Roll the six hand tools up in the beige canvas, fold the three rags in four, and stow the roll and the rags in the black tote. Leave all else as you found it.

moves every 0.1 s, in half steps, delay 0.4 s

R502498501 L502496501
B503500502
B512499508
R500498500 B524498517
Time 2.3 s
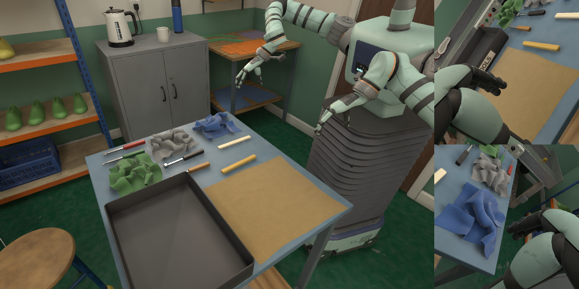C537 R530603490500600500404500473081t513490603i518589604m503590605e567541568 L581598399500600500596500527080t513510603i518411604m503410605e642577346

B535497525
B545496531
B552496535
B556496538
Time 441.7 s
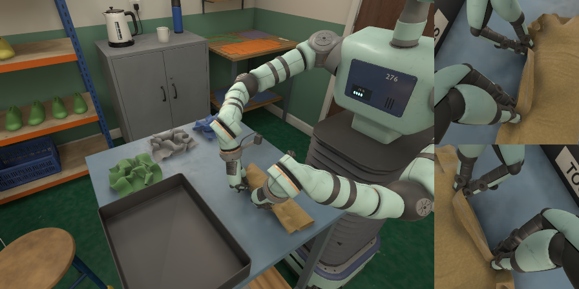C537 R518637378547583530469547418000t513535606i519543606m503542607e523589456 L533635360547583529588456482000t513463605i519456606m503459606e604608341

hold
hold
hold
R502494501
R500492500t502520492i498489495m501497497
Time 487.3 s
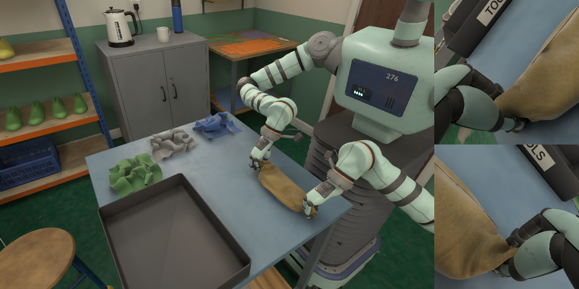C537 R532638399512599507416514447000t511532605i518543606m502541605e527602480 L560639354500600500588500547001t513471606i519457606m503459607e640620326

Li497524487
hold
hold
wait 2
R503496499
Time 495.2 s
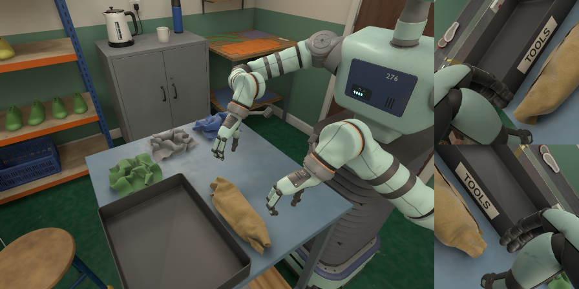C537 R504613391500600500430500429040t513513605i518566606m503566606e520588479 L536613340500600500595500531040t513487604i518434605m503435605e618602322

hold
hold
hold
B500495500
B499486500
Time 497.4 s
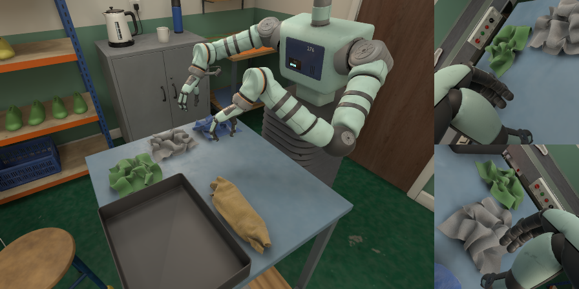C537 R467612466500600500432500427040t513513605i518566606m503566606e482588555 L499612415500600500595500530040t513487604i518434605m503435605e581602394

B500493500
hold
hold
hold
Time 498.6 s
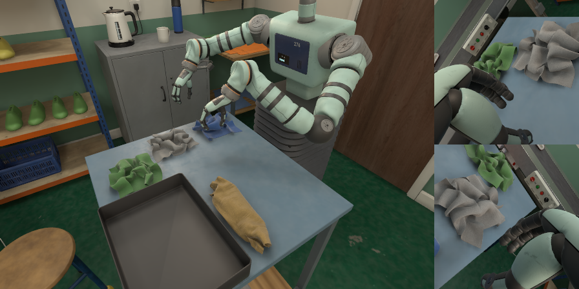C537 R461612477500600500432500427040t513513605i518566606m503566606e476588566 L493612426500600500595500530040t513487604i518434605m503435605e575602405

R521502511500482500500t500498500 L513504520500518500500i500499500
R526504514500478500500 L517504525500524500500
R533506516500472500500 L520506529500528500500
R535508515500468500500 L523508531500530500500
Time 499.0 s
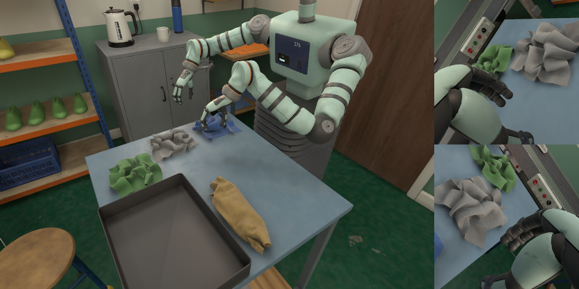C537 R463612478500600500435500424046t513510605i518569606m503569605e477588567 L494612427500600500597500525046t513490604i518431605m503431605e576603405

R534510517500468500500 L522510533500532500500
R536510518500468500500 L522508533500532500500
R536508518500468500500 L524508534502532501500
R537508516500468500500 L524508534502532501500
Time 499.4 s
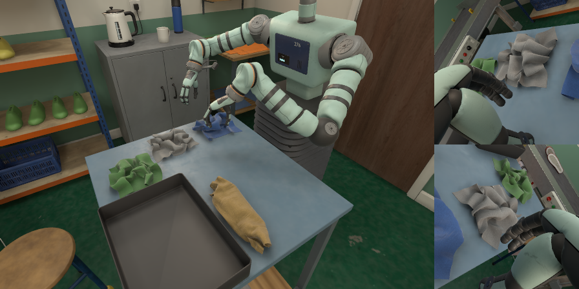C537 R469614481500600500451500413048t513509605i518569606m503570605e478589572 L497614433500600500600500507047t513491604i518430605m503431605e578605405

R535510515501468498500 L522510533501532498500
R535508515501468498500 L522510533501532498500e504514509
R536508518500468500500 L522508533500532500500
R536508518500468500500 L522508533500532500500
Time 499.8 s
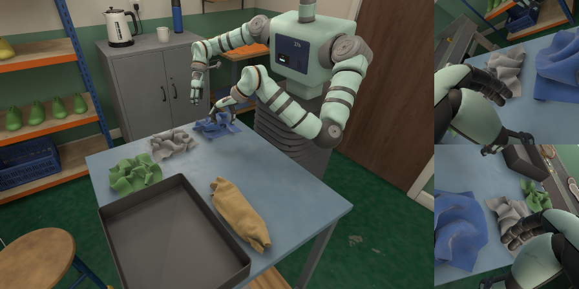C537 R476617484499600500474500403048t513509605i518569606m503570605e480591578 L502617440499600500598501482047t513491604i518430605m503431605e582607405

R536508518501468498500 L522510533500532500500
R537508516501468498500e509514508 L522510533500534500500
R537510516498468499500 L524508534500534500500
R537510516500468500500 L524510534501532498500
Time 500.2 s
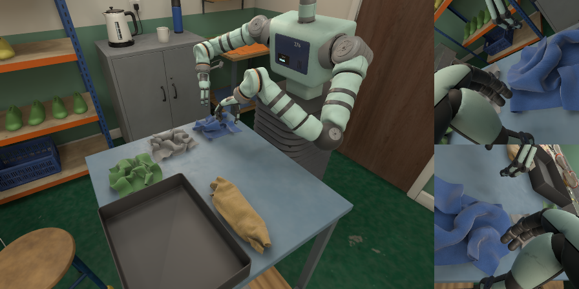C537 R485620488499600500502500400048t513509605i518569606m503570605e482593583 L507620448500600500590500455047t513491604i518430605m503431605e584610406

R534508517501468498500 L522510533501530498500
R534508517501470498500 L520508532500530500500e496510514
R533508516500472500500 L519508531500530500500e494512513
R528506513500476500500 L517506525500526500500
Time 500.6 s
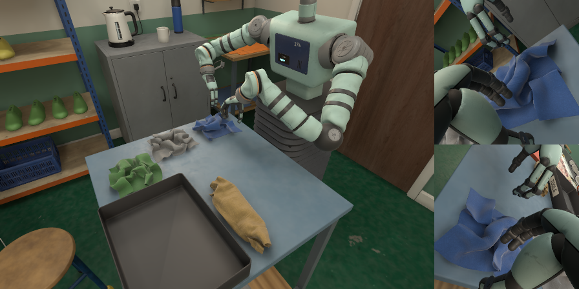C537 R492622492500600499523499403048t513509605i518569606m503570605e484595584 L511622455500600500577500436047t513491604i518430605m503431605e584611407

R522506509500480500500 L515504521500520500500
R517502506500486500500 L510502514500514500500
R514500504500492500500 L508500510500508500500
R508498503500496500500
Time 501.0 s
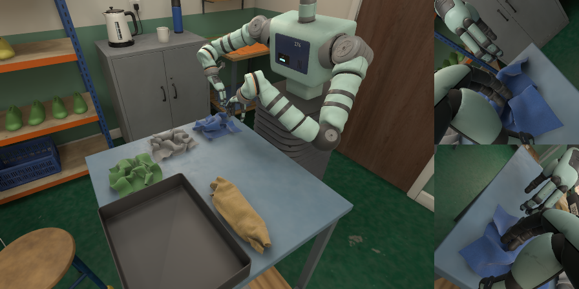C537 R499625495500600500546500411048t513509605i518569606m503570605e485596586 L516625462500600500559500419047t513491604i518430605m503431605e584613410

L503498502500502500500
hold
hold
R501500498498500499500t500503500i500498500m500497500 L500500500502498501500t500497500i500503500m500502500
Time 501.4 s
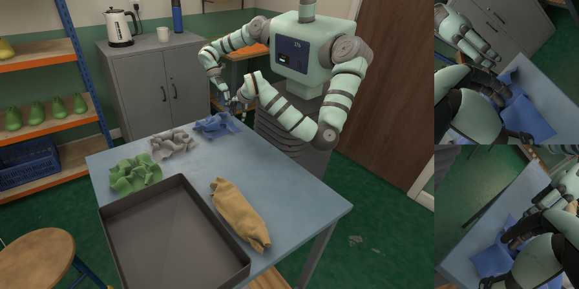C537 R502626496500600499552500415048t513509605i518569606m503570605e485597586 L517626465500600500553500415047t513491604i518430605m503431605e583614410

R505502496493500496500t500505500i500496500m500495500 L500502500i500502500m500501500
R506502494488500493500i500496500 L501504503500498500500t500491499i500506500m500503500
R507506493485500490500t500505499i500497499m500498499 L500508504500496500500t500497500i500503500m500503500
R509508489481500488500t500501500i500498500m500499500 L500514504t500493500i500505500
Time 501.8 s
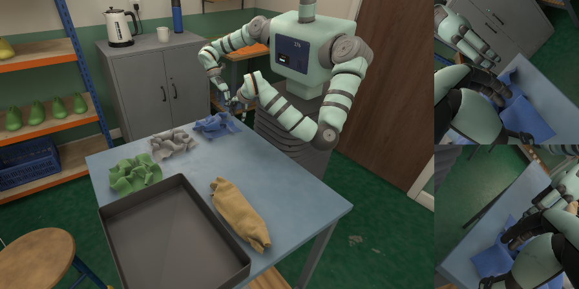C537 R502626496500600499553499415048t513509605i518569606m503570605e485597586 L517626465500600500553500415047t513491604i518430605m503431605e583614410

R510510488478500486500 L500516504502496501500t500501500i500501500
R511512486475500484500 L498516503502494501500t500502500
R511514486473500483500 L498516503500494500500i500499500
R510512488475500487500 L500516504500494500500i500499500
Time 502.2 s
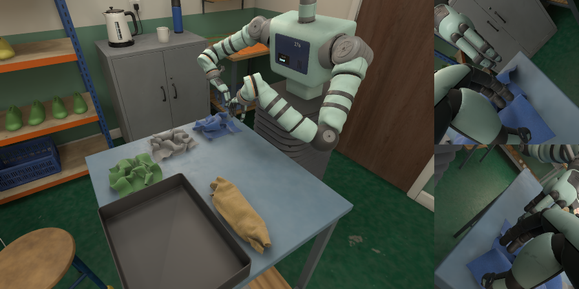C537 R503627494506599490552488416038t513515604i517565605m503565605e488601588 L516628465500600500555500416037t513485604i518435605m503434605e584615411

R509510489479502489500e539540498 L500514504502496501500e508518517
R508508491485502490500e533534497 L501512503501496503500
R506508494490500494500 L501510503
R504508498493500496500 L499508502
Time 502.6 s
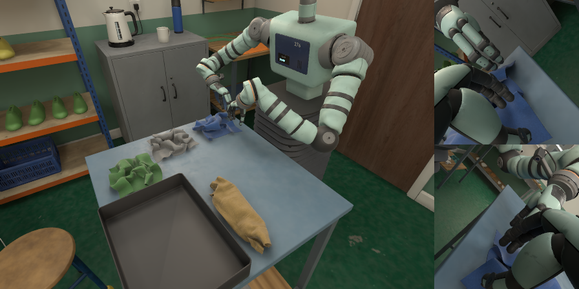C537 R505630491518594471550466420038t513514605i517564606m503565605e496610590 L516632466500600501558501418038t513486604i518436605m503435605e585618413

R504508498497500498500 L500508500
R503508499 L503510499
R502510501 L503512499
R502512501 L502510501
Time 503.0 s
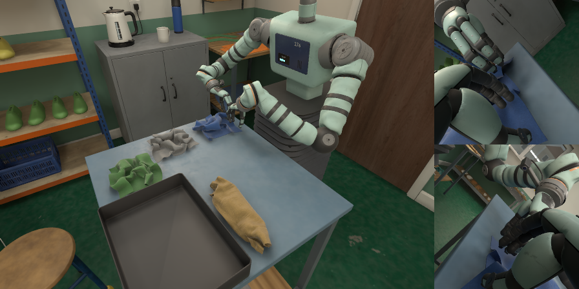C537 R506633489524589461547454424038t513514605i517564606m503565605e503617590 L515635467499600501560502420038t513486604i518436605m503435605e587621416

R503510499 L502508501
R503504499 L503504499
hold
L502498501
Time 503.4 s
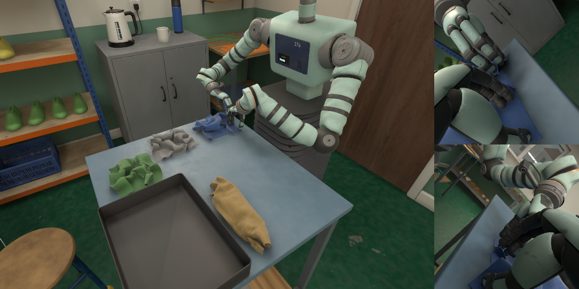C537 R506636489525588460546453425038t513514605i517564606m503565605e505619590 L515639467499600502560502420038t513486604i518436605m503435605e589622418

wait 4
Rt500498500 L503500499
hold
hold
hold
L502502501t500500501
L502504501
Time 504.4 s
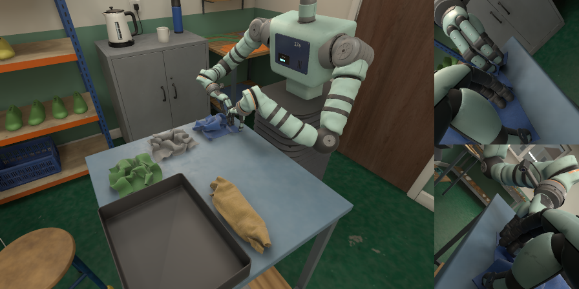C537 R507636489525589461546453425038t513515604i517564606m503565605e505619590 L515640467499600501560502420038t512486604i518436605m503435605e589623418

hold
Lt501500500
Rt501498500
hold
Rt501497500 Lt501497500i500502500m500502500
Lt501495500i500505500m500505500
hold
Li500504500m500504500
Lt500495500i500504500m500505500
Li500504500
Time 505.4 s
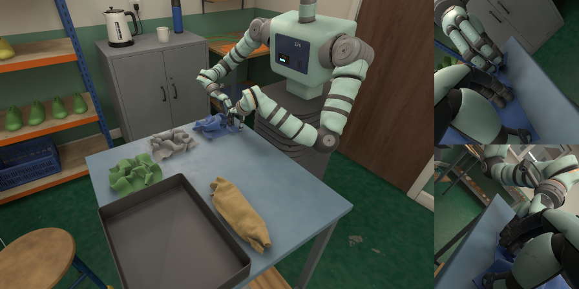C537 R507636488525589461547453425038t512514604i517564606m503565605e505619590 L515640467499600501560501420038t512486605i518436605m503435605e589623418

Lt500494500i500504500m500505500
Rt501498501 Lt501494500i500505500m500505500
Lt501493500m500505500
Li500505500m500505500
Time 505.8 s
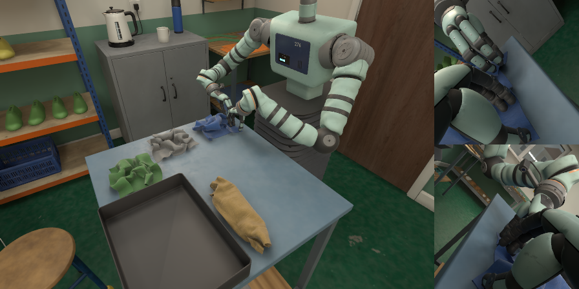C537 R507636488525589461547454425038t512514604i517564606m503565605e505619590 L515640467499600501560501420031t512485605i518442605m503441605e589623418

Lt501493499i500505500m500505500
Rt501497500 Lt501492499i500505500m500505500
Li500505500m500505500
Lt500494500i500505500m500505500
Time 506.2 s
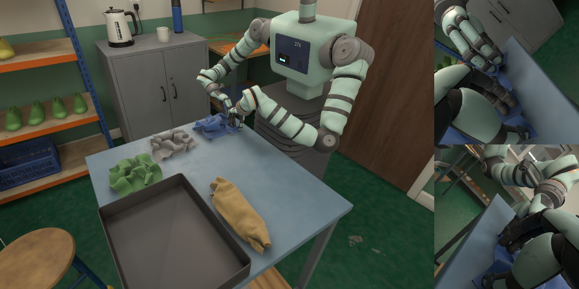C537 R507636488525589461547454425038t512514605i517564606m503565605e505619590 L515639467499600501560501420023t512482605i518447605m503447605e589623418

Lt500495500i500505500m500505500
Lt500495500i500506499m500505500
Lt500495500i500506499m500505500
Lt500494500i500505499m500505500
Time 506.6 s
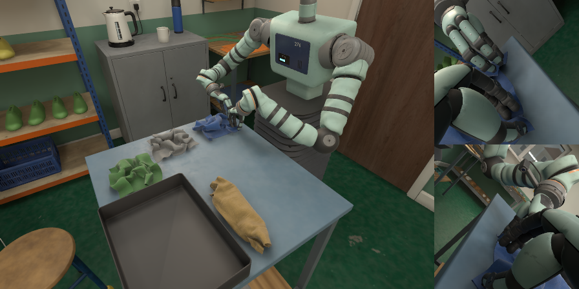C537 R507636488525589461547454425038t513514605i517564606m503565605e505619590 L515640467499600501560502420009t513475604i518453606m503454605e589623418

Lt501497499i499500500m500501499
L501506498t501488497i499506498m501504498
Lt502480493i498511495m501507496
Lt503475491i498514493m501509496
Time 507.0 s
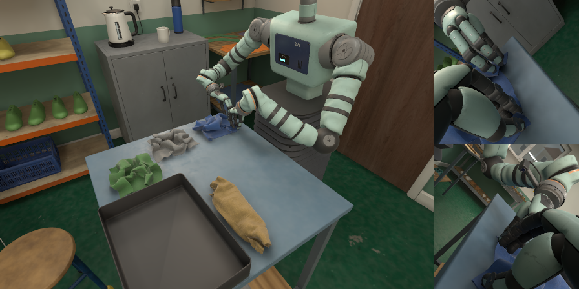C537 R507636488525589461547454425038t513514605i517564606m503565605e505619590 L515639467499600501560502420001t512473605i518459605m503458606e589623418

Li497513494
Li496511495
Li497513493
Lt503476490
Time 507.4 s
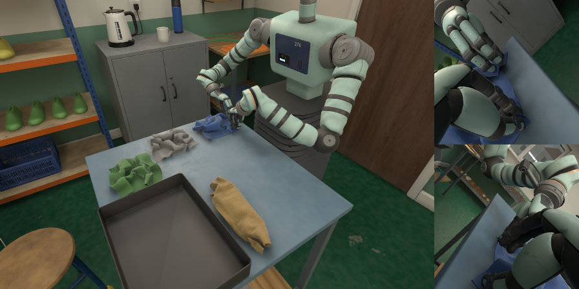C537 R507636488525589461547454425038t513514605i517564606m503565605e505619590 L515639467499600501560502420000t513472605i520461604m503459606e589623418

hold
hold
Rt502497500
hold
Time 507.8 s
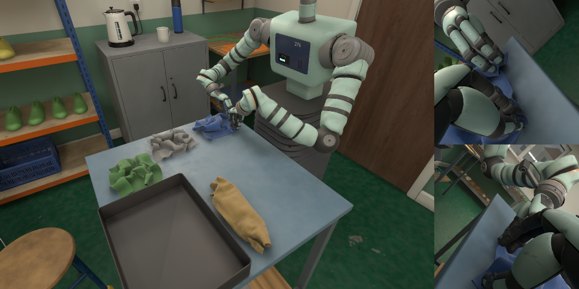C537 R507636489525589460547453425038t513514605i517564606m503565605e505619590 L515639467498600501560502420000t512471605i517460605m503460606e589623418

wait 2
L503504499
Rt500497501
Lm501509495
L503502499
Rt500497500
hold
Rt499497500
hold
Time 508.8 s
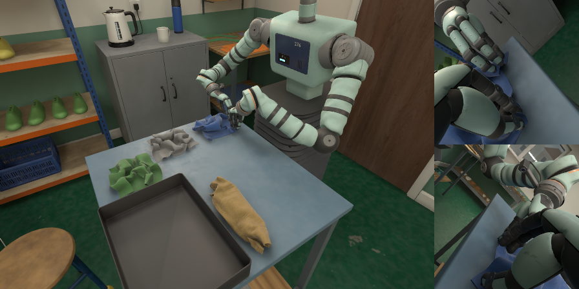C537 R507636489525589461546453425038t514514605i517564606m503565605e505619590 L515639467498600501560502420000t512471605i518460605m504460606e589623418

Rt499497500
L503500499
L507496497501502498500
L514490490
Rt499497500 L520490479500504500500
L526492474498506499500
Rt498497500 L528494470498506499500e525494483
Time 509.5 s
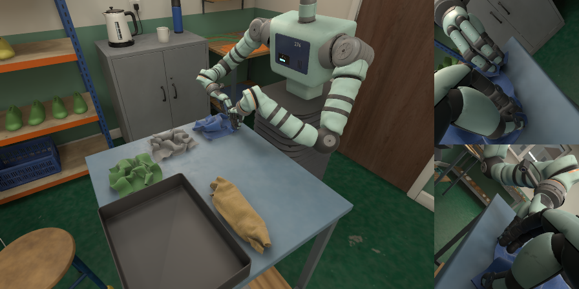C537 R507636489525589461546454425038t513514605i517564606m503565605e505619590 L515639467499600501560502420000t513471605i518460605m506460606e589623418

L529496469498506499500e528496485
Rt498497500 L528496470498506499500
L524498473
L518498478500504500500
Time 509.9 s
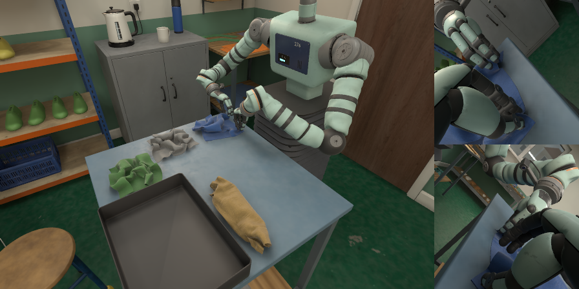C537 R507636488525589461546454425038t513514604i517564606m503565605e505619590 L520638462499600501557501418000t513471605i518460605m506460606e592621414

L513496487
L508498495
L503498499498500499500
hold
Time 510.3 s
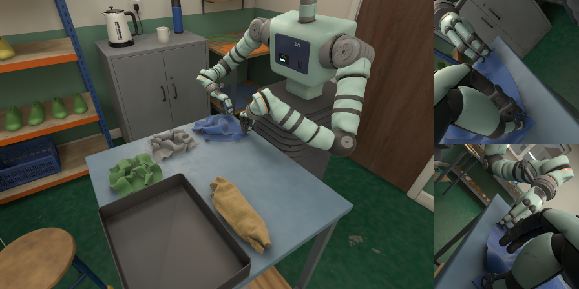C537 R507636488525589461546454425038t513514604i517564606m503565605e505619590 L525638456500600500554500416000t513471605i518460605m506460606e598620410

hold
hold
R503500499502500501500
R501502498507500504500
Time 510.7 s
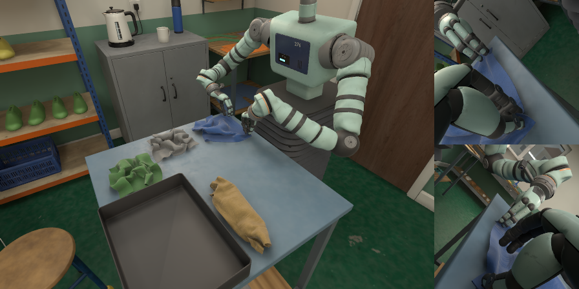C537 R507636488525589461546454425039t513514604i517564606m503565605e505619590 L527637454500600500553500415000t513471605i518460605m506460606e600619409

R502502497511500509500
R502502497516500512500t499497500
R502504497519500512500
R505502496517500511500
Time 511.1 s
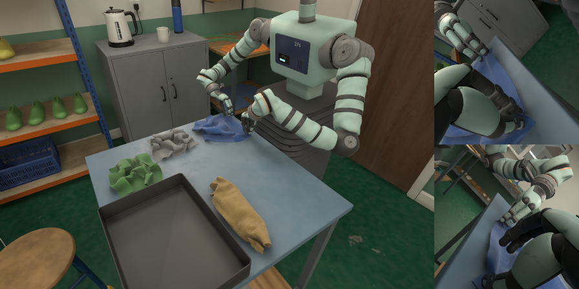C537 R507636488524589462547455424038t512514604i517564606m503565605e505619590 L527637454500600500553500415000t513471605i518460605m506460606e600619409

R504502498515498510500
R501502498512498507500
R501500498507500504500
R503500499505500503500t500497501
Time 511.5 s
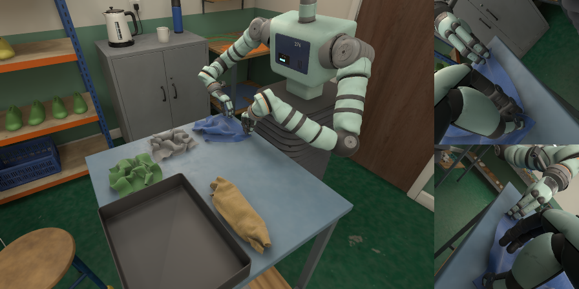C537 R507637488517595473550469419038t512514604i517564606m503565605e500615588 L527638454500600500553500415000t513471605i518460605m506460606e600619409

R503502499505500503500
R503502499505500503500
R503502499505500503500
R503502499505500503500
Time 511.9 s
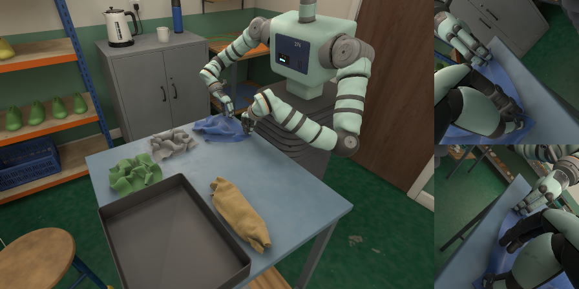C537 R507638488512597481551478417038t512514604i517564606m503565605e496613585 L527638454500600500553500415000t513471605i518460605m506460606e600619409

R503502499505500503500
R503504499505500503500t501496500
R502504501505500503500
R502504501505500503500
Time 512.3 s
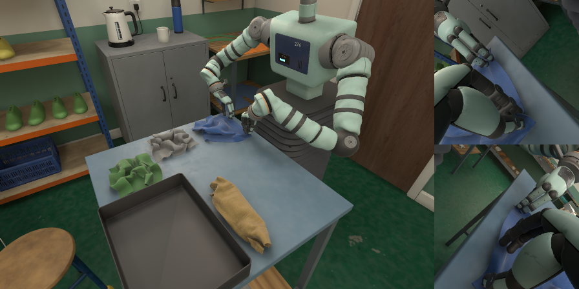C537 R507638487509599485552483416038t512514605i517564606m503565605e494612583 L527638454500600500553500415000t513471605i518460605m506460606e600619409

R503504499505500503500
R503504499505500503500
R502504501505500503500
R502504501505500503500
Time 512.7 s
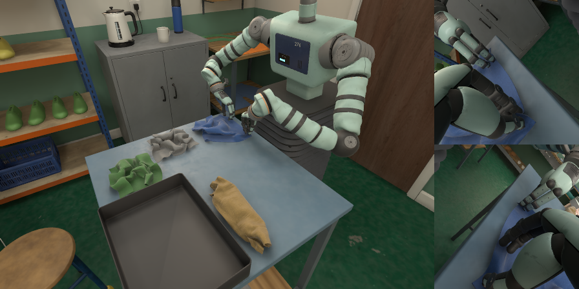C537 R507639487506599490552488416038t512515604i517564606m503565605e493610582 L527638454500600500553500415000t513471605i518460605m506460606e600619409

R502504501505500503500t502496501
R502504501505500503500
R502504501505500503500
R502504501503500502500
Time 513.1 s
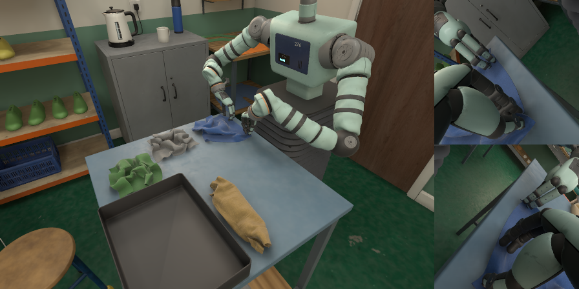C537 R507639487503600495552494415038t512514604i517564606m503565605e491609580 L527638454500600500553500415000t513471605i518460605m506460606e600619409

R502504501
Rt501496500
Ri500501500
hold
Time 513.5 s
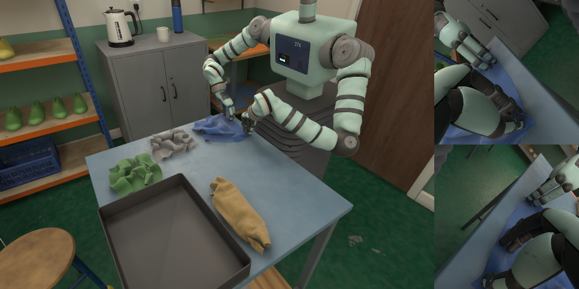C537 R507639487500600499553499415038t513514605i517564606m503565605e489608578 L527638454500600500553500415000t513471605i518460605m506460606e600619409

Rt501501500i500497500m500497500
R503504499t500505500i500494500m500495500
R504504498m500495500
R505504496t500506500i500494500m500495500
R505504496i500494500m500495500
R505504496t500506500i500494500m500495500
R505504496t500506500i500494500m500495500
